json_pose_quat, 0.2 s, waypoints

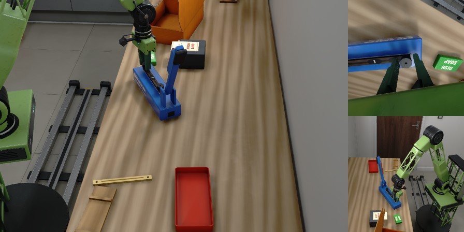R 651 111 76, 0 0 -100, -37 93 0, 35. Base. Camera 502 -1469 1088, 13 77 -62, 98 -17 -2
{"arm": {"position": [0.651, 0.111, 0.076], "rotation": [0.001, -0.188, 0.982, 0.000], "gripper": 0.035}, "base": [0.000, 0.000, 0.000]}

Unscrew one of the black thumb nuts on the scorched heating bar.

{"arm": {"rotation": [0.002, -0.189, 0.982, 0.000], "gripper": 0.016}}
